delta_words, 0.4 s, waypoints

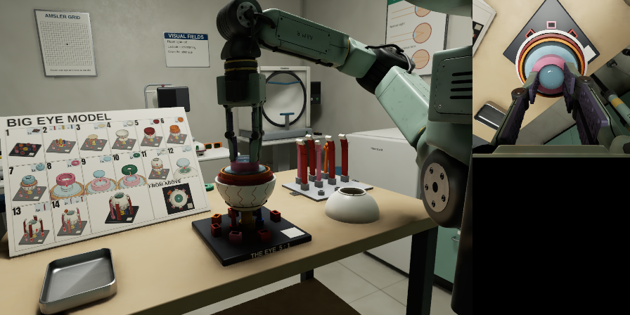R 11 104 581, 0 100 0, 94 0 -35, 33. Base. Camera 282, -1 20 98, 100 4 0

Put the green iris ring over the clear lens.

R right 0 tipaway 0 open 13 B500500500
